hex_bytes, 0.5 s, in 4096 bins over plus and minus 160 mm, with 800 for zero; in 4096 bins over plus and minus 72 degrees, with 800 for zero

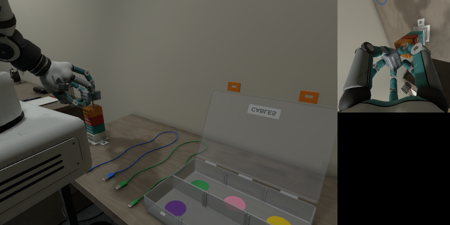R -281 186 695, 47 69 55, -86 23 46, 46, tips 0 -32 146, 29 -10 146, 18 25 145, -19 25 146, -28 -9 145. Base. Camera 1120, -1 35 94, 100 4 0

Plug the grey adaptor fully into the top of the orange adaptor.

82B81780D8347CB80FCCD800800800800800800800800800800800800800800800800800800
